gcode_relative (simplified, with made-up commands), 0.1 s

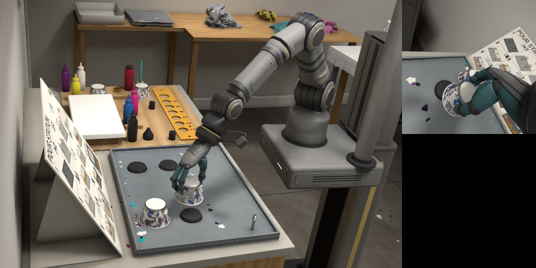R 496 306 86, -1 -1 -100, 87 49 -1, 49, tips 13 7 104, 18 69 105, 3 70 105. Base. Camera 734 1287 741, -22 -86 -45, -98 20 10

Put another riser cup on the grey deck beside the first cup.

G91 G1 X-0.3 Y2.8 Z-1.8 A0.0 B0.0 C0.5 S34.9
